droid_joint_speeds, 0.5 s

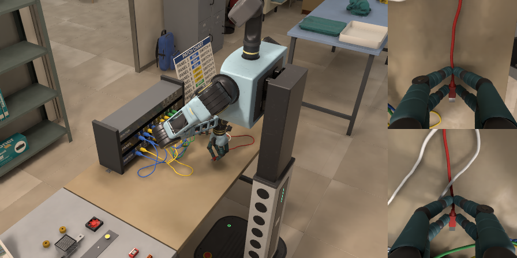R joints 23 40 -65 110 38 -85 -59, 333 -139 37, 0 -1 -100, -50 87 0, 0, tips 18 -6 132, 19 8 132, -19 12 131, -19 -11 130. L joints 44 15 -108 113 37 -85 100, 175 -13 41, 1 0 -100, -99 16 -1, 0, tips 18 8 132, 19 -7 132, -19 -11 131, -19 12 131. Torso joints 825. Base. Camera -485 1237 1219, 43 -68 -59, -84 -54 0

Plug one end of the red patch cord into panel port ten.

[0.18, -0.16, 0.35, 0.06, 0.19, -0.48, 0.68, 1.00, 0.000, 0.000, 0.000, 0.000, 0.000, 0.000, 0.000, 0.000, 0.000, 0.000, 0.000, 0.000, 0.59, 0.38, 0.13, 0.53, 0.56, -0.05, -1.05, 1.00, 0.000, 0.000, 0.000, 0.000, 0.000, 0.000, 0.000, 0.000, 0.000, 0.000, 0.000, 0.000, 0.000, 0.000, 0.000, 0.000]
